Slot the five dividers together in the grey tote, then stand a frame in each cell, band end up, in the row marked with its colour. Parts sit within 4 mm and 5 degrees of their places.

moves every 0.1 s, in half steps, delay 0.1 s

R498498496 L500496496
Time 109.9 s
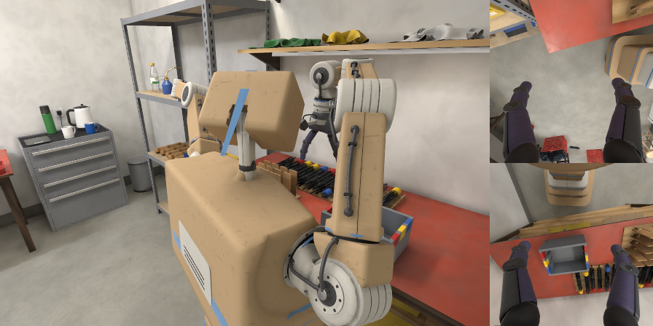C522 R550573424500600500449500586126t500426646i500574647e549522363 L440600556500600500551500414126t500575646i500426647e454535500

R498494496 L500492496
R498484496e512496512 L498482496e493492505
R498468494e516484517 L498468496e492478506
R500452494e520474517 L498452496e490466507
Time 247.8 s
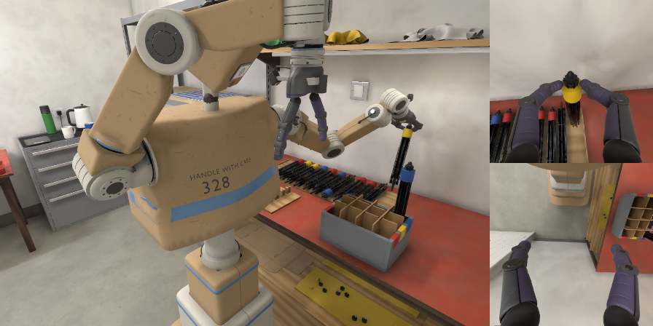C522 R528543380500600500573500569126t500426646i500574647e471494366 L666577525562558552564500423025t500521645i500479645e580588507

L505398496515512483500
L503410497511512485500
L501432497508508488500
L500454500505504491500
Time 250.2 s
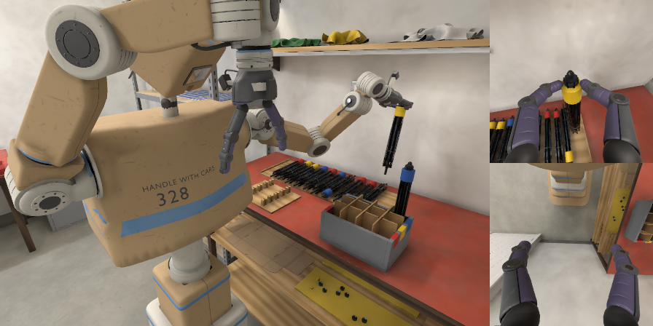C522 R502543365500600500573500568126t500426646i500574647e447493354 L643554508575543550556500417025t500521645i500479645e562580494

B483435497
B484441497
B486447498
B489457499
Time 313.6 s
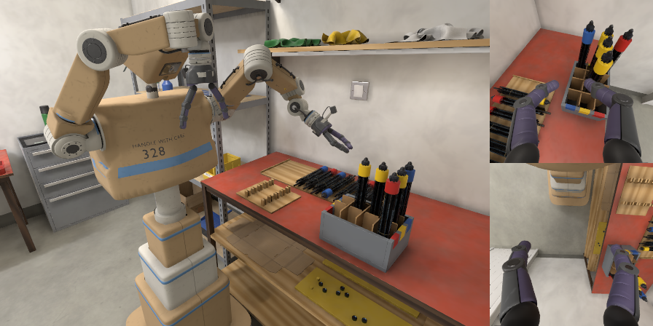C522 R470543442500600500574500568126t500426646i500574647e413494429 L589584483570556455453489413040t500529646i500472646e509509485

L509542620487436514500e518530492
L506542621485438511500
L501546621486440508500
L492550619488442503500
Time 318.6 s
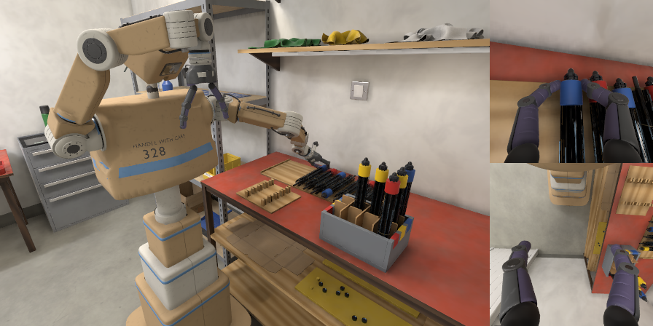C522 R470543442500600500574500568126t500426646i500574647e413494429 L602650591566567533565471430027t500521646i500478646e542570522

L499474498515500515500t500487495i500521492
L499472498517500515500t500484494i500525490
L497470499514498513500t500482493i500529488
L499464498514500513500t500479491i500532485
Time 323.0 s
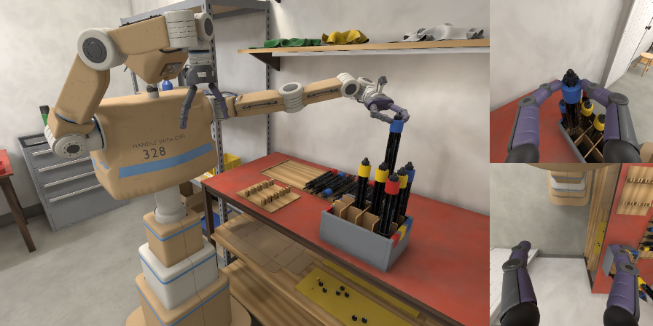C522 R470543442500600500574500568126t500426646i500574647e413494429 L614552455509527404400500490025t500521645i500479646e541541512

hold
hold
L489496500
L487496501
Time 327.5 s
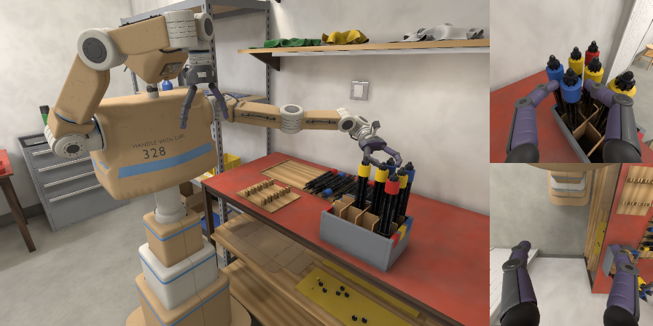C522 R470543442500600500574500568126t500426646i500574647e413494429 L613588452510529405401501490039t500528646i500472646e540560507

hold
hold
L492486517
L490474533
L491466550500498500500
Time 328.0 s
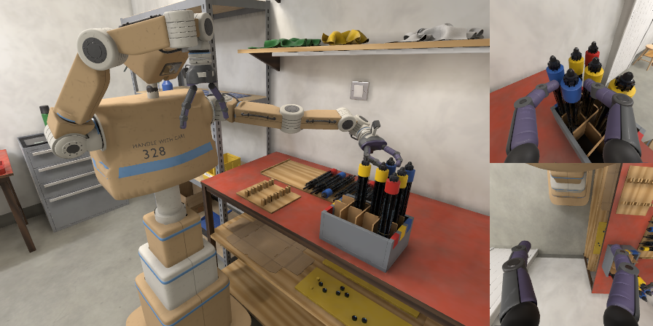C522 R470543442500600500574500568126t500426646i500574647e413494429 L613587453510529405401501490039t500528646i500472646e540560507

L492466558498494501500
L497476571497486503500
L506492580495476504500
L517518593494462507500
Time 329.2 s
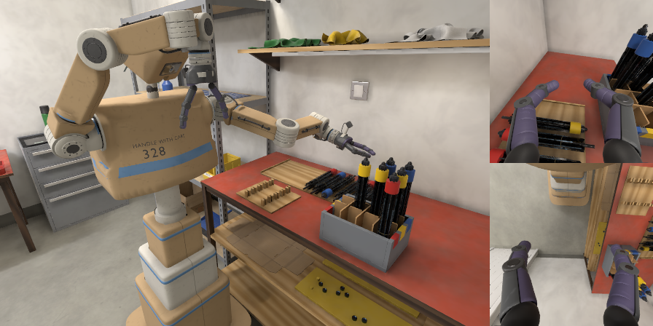C522 R470543442500600500574500568126t500426646i500574647e413494429 L621601509574528439440486421039t500528646i500472646e535572499

L481558610500440522500e513446499
L475558610498440525500
L471556610494442526500
L467552612492442527500
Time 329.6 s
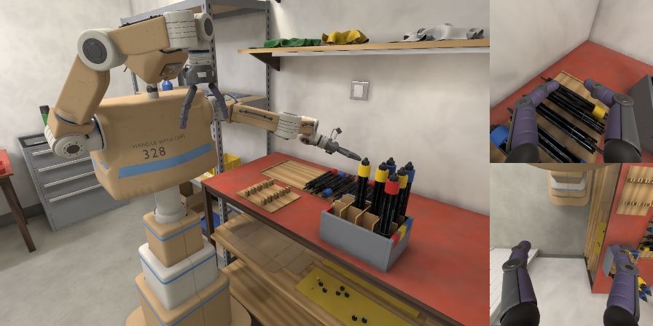C522 R470543442500600500574500568126t500426646i500574647e413494429 L619614532588539472479479405039t500528646i500472646e537563499

L462550610488442529500
L459548613485440530500e517462541
L458546611484442529500e516474548
L461544608480446524500e517488556
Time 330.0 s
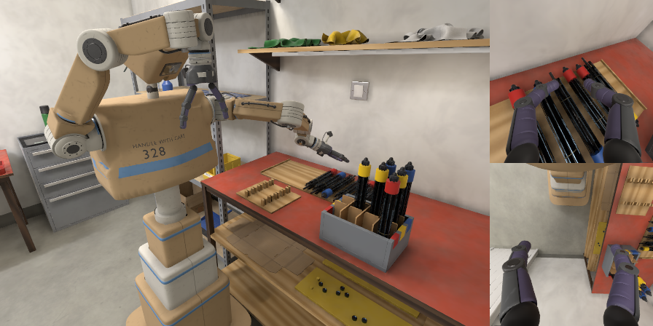C522 R470543442500600500574500568126t500426646i500574647e413494429 L612626556583555504523471407039t500528646i500472646e540555506

L461544603479450522500e518496562
L469534585481458517500
L475524565485468511500
L484510535493482505500
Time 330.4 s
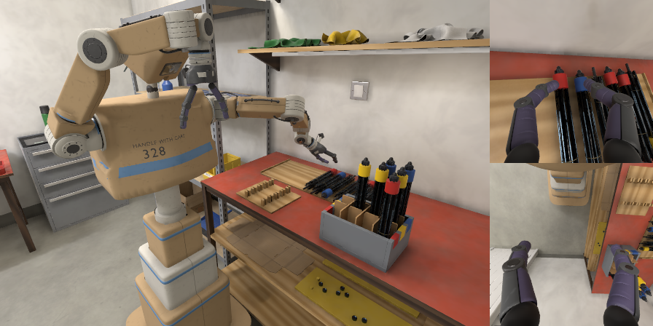C522 R470543442500600500574500568126t500426646i500574647e413494429 L605636577569569522557465426039t500528646i500472646e544553518

L492502512
L497496499500500500500
hold
hold
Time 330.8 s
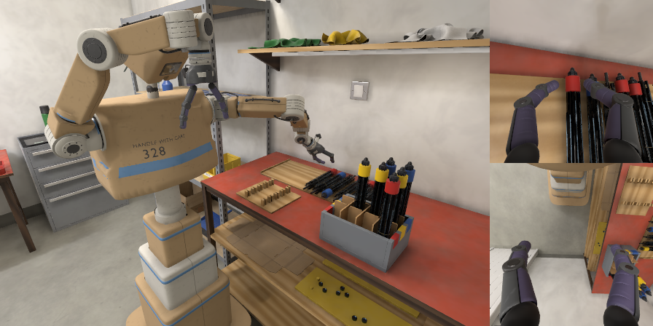C522 R470543442500600500574500568126t500426646i500574647e413494429 L603638582566571525564464432039t500528646i500472646e544553521

hold
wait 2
L502496499
hold
hold
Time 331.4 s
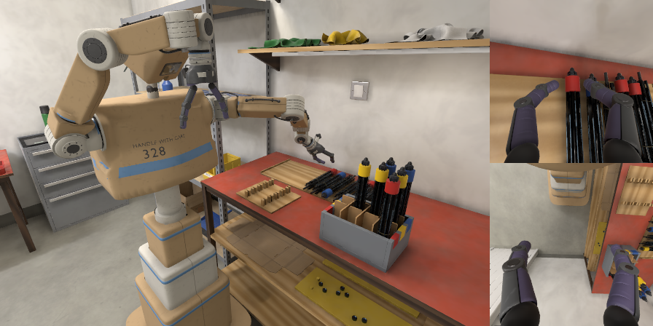C522 R470543442500600500574500568126t500426646i500574647e413494429 L603638582566571524564464432039t500528646i500472646e544553521

L496496500
hold
L502504499
L512520502
L519532503
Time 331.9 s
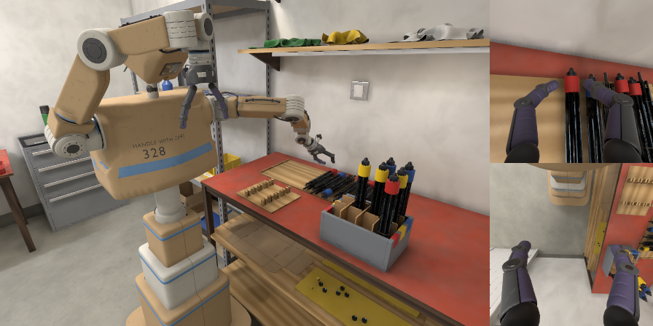C522 R470543442500600500574500568126t500426646i500574647e413494429 L604639582566571524564464432039t500528646i500472646e544554521

L519534503
L518530501
L515526500
L515526500
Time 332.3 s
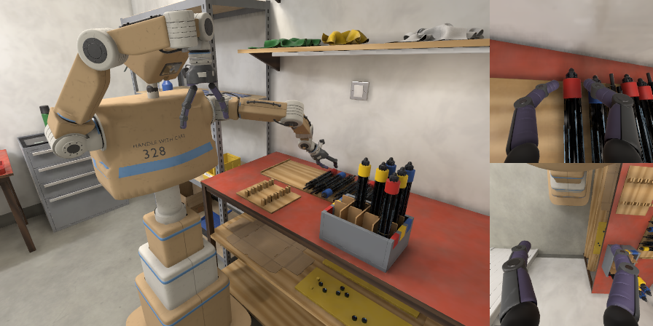C522 R470543442500600500574500568126t500426646i500574647e413494429 L609647582566571524564464432039t500528646i500472646e544560524

L513524501e496538510
L509518501e494534502
hold
hold
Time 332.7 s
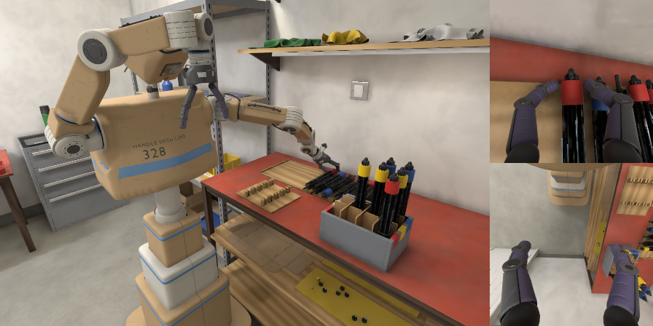C522 R470543442500600500574500568126t500426646i500574647e413494429 L612652582566571525564464432038t500528646i500473646e543566526

L497496499
hold
Lt500496500i500504500
L498498501
Lt500496500i500504500e497516497
L498498501t500496500i500504500
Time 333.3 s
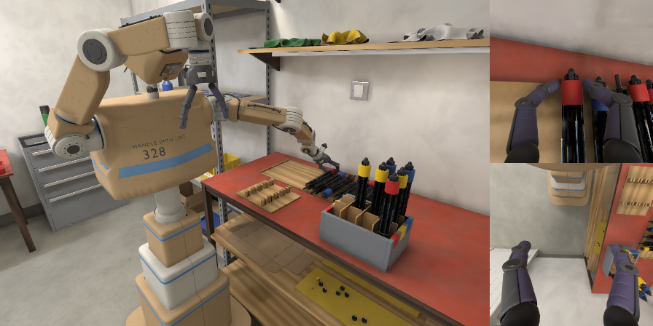C522 R470543442500600500574500568126t500426646i500574647e413494429 L612652582566571524564464432033t500525646i500475646e543566526

L497498499t500501500i500504500
Lt500497499i500504499
L497496499t500487495i500519493
L497494499t500479492i500527488
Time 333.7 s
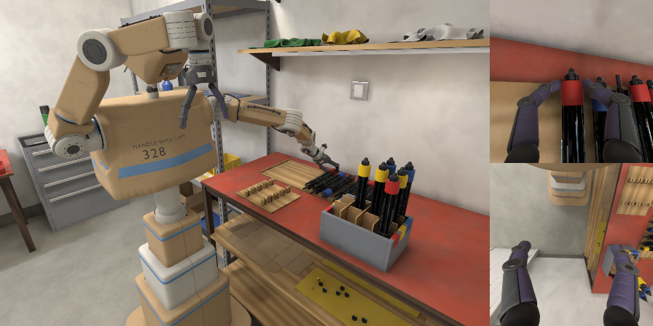C522 R470543442500600500574500568126t500426646i500574647e413494429 L612652582566571524564464432030t500524646i500478646e543568525

L497490499501500502500t500486496i500519493
L497488499503500503500t500489497i500517495
L497484499507500506500
L497480499511502511500i500517494
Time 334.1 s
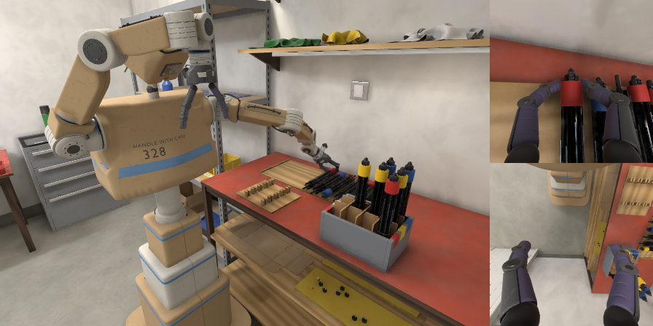C522 R470543442500600500574500568126t500426646i500574647e413494429 L612652582565571525564466431027t500522645i500478646e543567524

L499476498514502512500
L499474498514500513500
L499474498514500513500
L499474498514500513500t500487496i500519493
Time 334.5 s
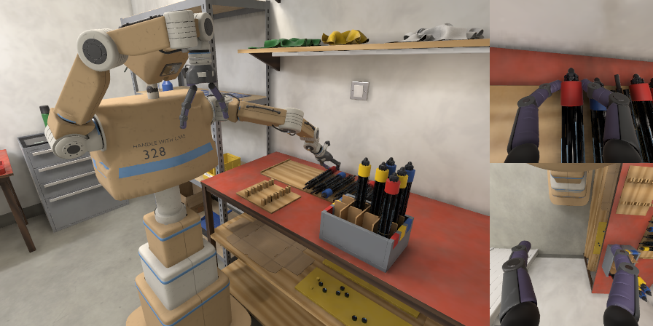C522 R470543442500600500574500568126t500426646i500574647e413494429 L612648582560574531566477428027t500522645i500478646e543565521

L499472498514500513500t500484494i500523491
L498468496516500513500t500481492i500527488
L498460496515500511500t500479491i500531486
L496446495515500509500t500476490i500534483
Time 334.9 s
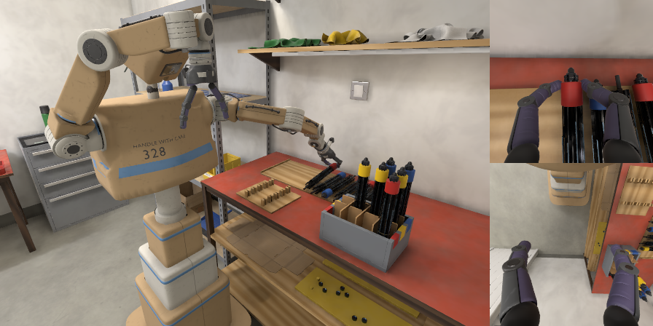C522 R470543442500600500574500568126t500426646i500574647e413494429 L612643582553576539567491426026t500522645i500479646e543563517

L494426496513500505500t500474488i500537480
L491410495509500501500
L491396493507500495500
L488390492506498493500i500537481
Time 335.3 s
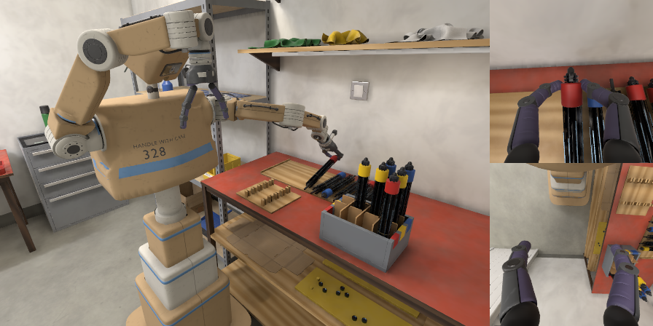C522 R470543442500600500574500568126t500426646i500574647e413494429 L612630581550574545567500426025t500521645i500479646e542557510

L485388489508498492500
L481390486508500494500
L479388481507500495500
L477390477505500496500e476438469
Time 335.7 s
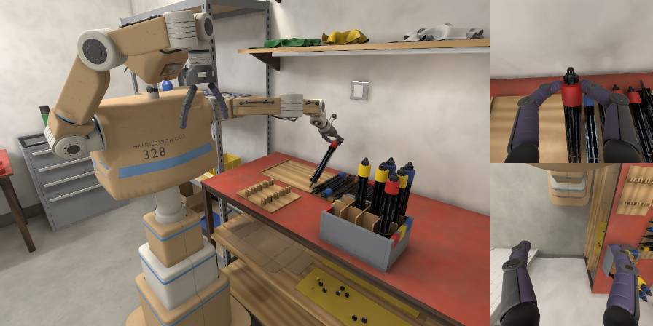C522 R470543442500600500574500568126t500426646i500574647e413494429 L609608579554569549567500426025t500521645i500479646e538546502

L477392471503502497500e470432469
L477396466
L479402461498504501500
L483414459495506504500
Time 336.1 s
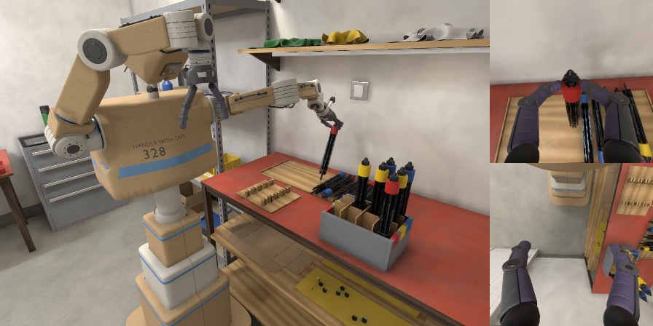C522 R470543442500600500574500568126t500426646i500574647e413494429 L605587573556566550567500425025t500521645i500479646e532532495

L487432464496506506500
L491452473496504506500
L494472485497502503500
hold
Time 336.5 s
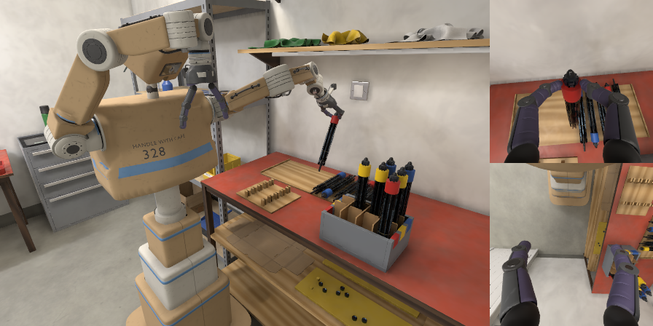C522 R470543442500600500574500568126t500426646i500574647e413494429 L603573566555569546564500423025t500521645i500479646e527523493

hold
hold
hold
hold
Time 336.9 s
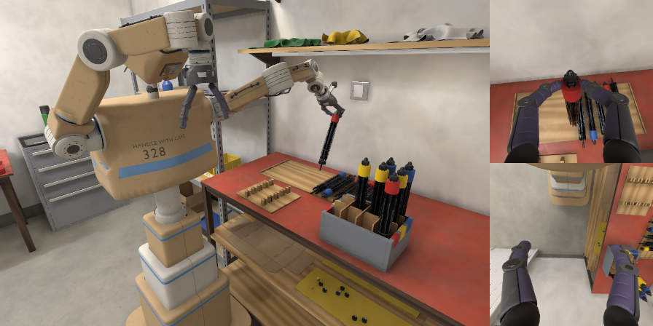C522 R470543442500600500574500568126t500426646i500574647e413494429 L603572565555570546564500423025t500521645i500479646e526522493

hold
hold
L496496500 B500498500
B502492500
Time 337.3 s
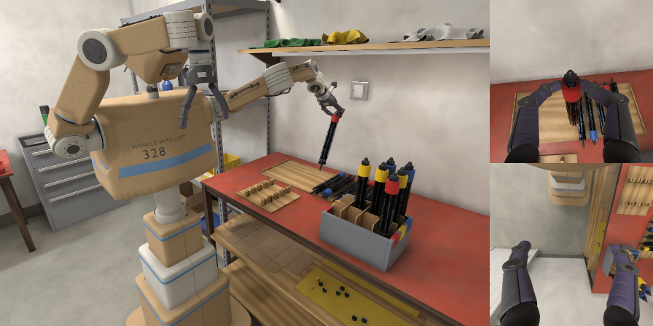C522 R470543442500600500574500568126t500426646i500574647e413494429 L603572565555570546564500423025t500521645i500479646e526522493

B505481500
B508470500
B511460499
B513451499
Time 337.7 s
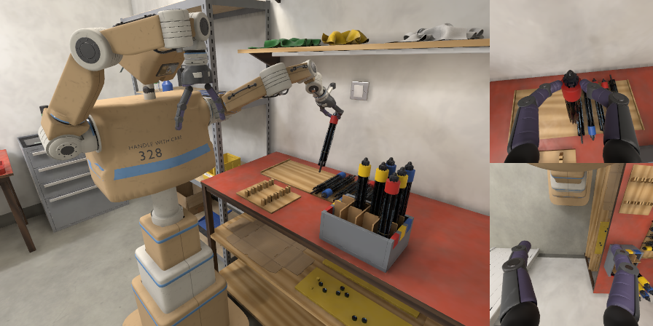C522 R467543437500600500574500568126t500426646i500574647e409494423 L599573560555570546563500423025t500521645i500479646e522522486

B515443499
B516437499
B518434499
B518431499
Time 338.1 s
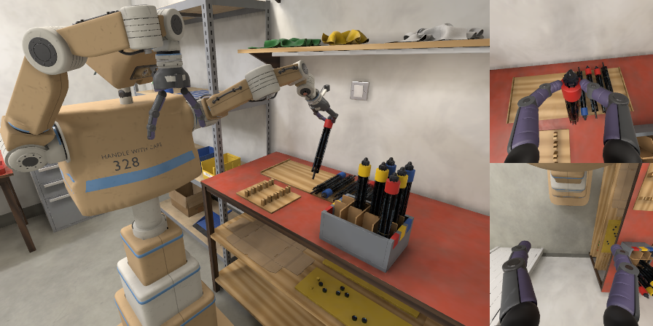C522 R454543417500600500574500568126t500426646i500574647e396494404 L587572539555570546563500423025t500521645i500479646e509522467

B518431499
B518431499
B518434499
B515442499
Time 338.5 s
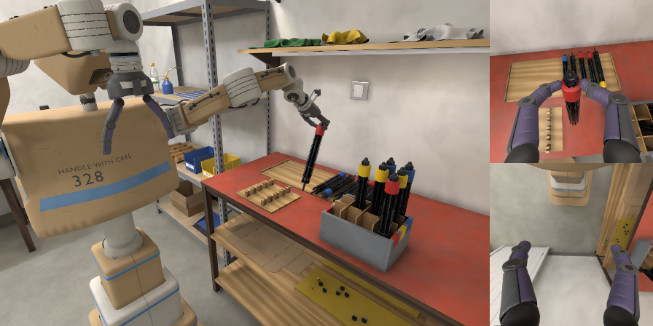C522 R438543392500600500574500567126t500426646i500574647e381494379 L571572515555570545563500423025t500521645i500479646e494522443

B513448499
B511456499
L496496502 B509466499
B507476499
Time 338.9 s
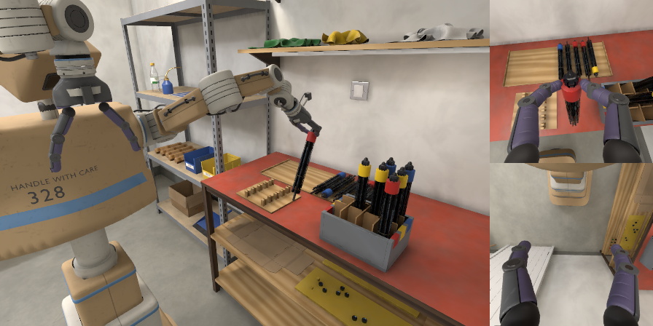C522 R425543373500600500574500567126t500426646i500574647e369494361 L559572495556570545563500422025t500521645i500479646e482522424

B504487500
hold
hold
hold
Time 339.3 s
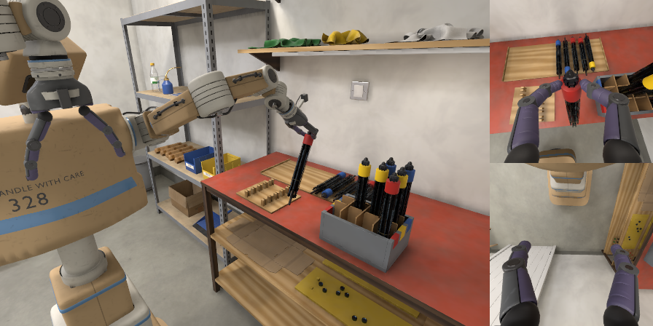C522 R422543367500600500574500567126t500426646i500574647e365494355 L556572489556570545563500422025t500521645i500479646e479522418

hold
hold
hold
hold
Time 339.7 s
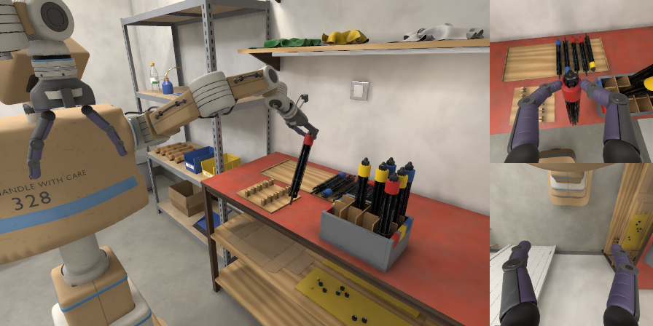C522 R422543367500600500574500567126t500426646i500574647e365494355 L556572489556570545563500422025t500521645i500479646e478522418

hold
L498492496500502500500
L501486487501506497500
L506476474503512497500
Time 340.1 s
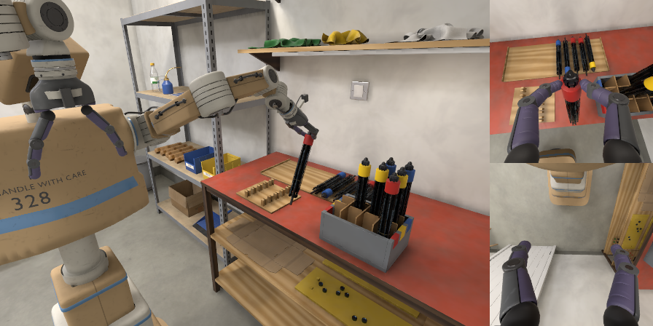C522 R422543368500600500574500567126t500426646i500574647e365494355 L556572489556570545563500422025t500521645i500479646e478522418

L513468460504518494500
L522458445505524491500
L530450433506530489500
L535446424505532487500
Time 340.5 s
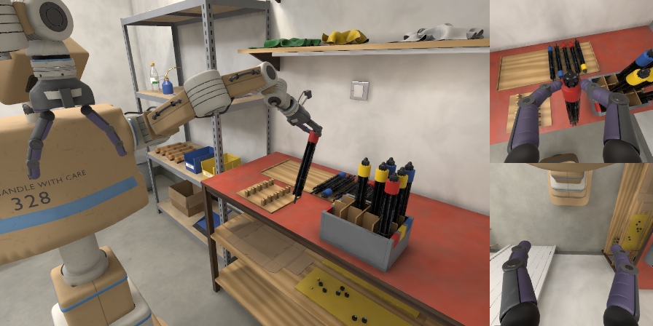C522 R422543367500600500574500567126t500426646i500574647e365494355 L560567481564566540553500415025t500521645i500479646e475521415

L540446420505534485500
L544452414506536482500
L547460415507536482500e492502491
R496498500 L550468412506536478500e498510490
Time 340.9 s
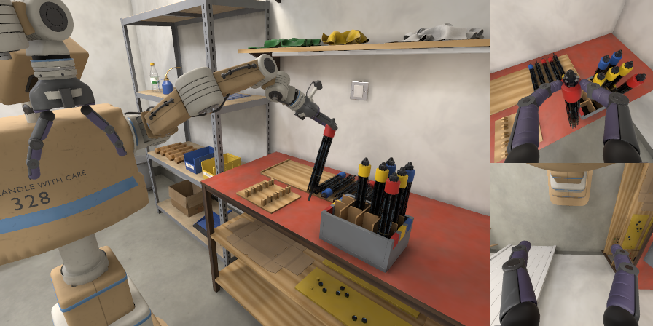C522 R422543367500600500574500567126t500426646i500574647e365494355 L569557465578557526532500405025t500521645i500479646e472519412

L552474413503534477500e502518490
L552484417503530477500e509526492
L551490420501528476500e512530493
L546494429500524478500e513532495
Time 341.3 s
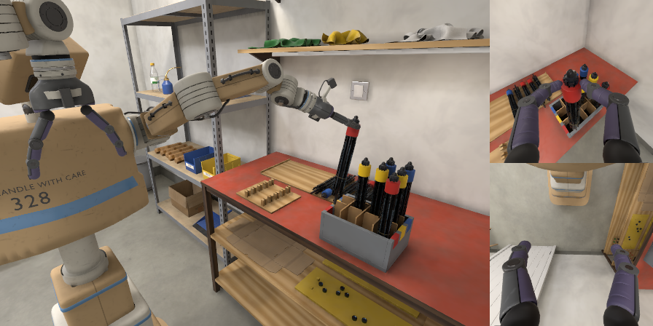C522 R422543367500600500574500567126t500426646i500574647e365494355 L580552446589544508509500400025t500521645i500479646e471522409

L537498443499520481500e514530498
L523498467501512487500e512520502
L511498480501508491500e509516501
L501496493e505508502
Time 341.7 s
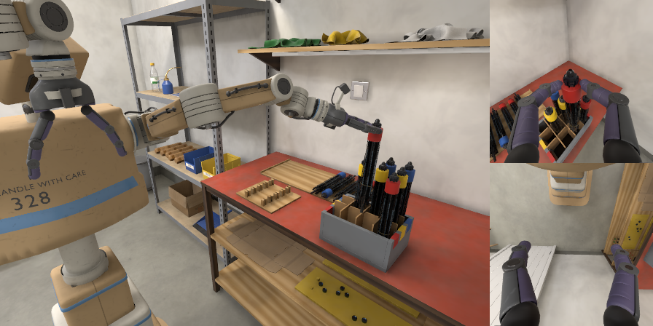C522 R422543367500600500574500567126t500426646i500574647e365494355 L589552434594533495495500400025t500521645i500479646e473527409

Le505506502
hold
hold
hold
